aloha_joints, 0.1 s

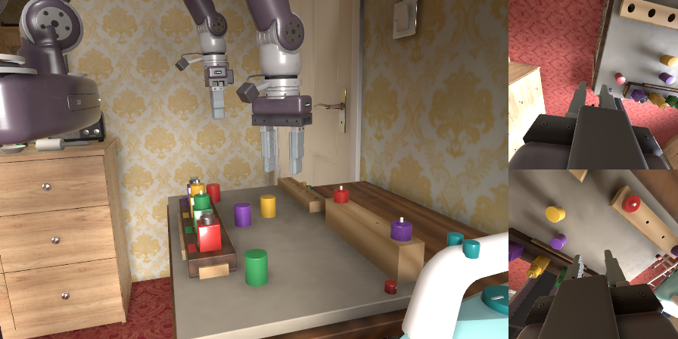R joints -18 54 -7 105 0 28 -27, 464 -53 154, -1 0 -100, 71 -71 -1, 42. L joints 21 23 20 105 0 31 -21, 409 320 228, 1 0 -100, -1 -100 0, 27. Torso joints 804. Base. Camera 262 -658 291, 23 95 -22, 97 -25 -4
[0.359, 0.409, 0.346, 1.836, -0.003, 0.539, -0.365, 0.29, -0.321, 0.947, -0.124, 1.837, 0.009, 0.484, -0.474, 0.45, 0.804, 0.000, 0.000, 0.000]

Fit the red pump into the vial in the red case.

[0.359, 0.410, 0.345, 1.835, -0.003, 0.540, -0.365, 0.29, -0.282, 1.061, -0.167, 1.618, -0.003, 0.627, -0.145, 0.45, 0.804, 0.000, 0.000, 0.000]
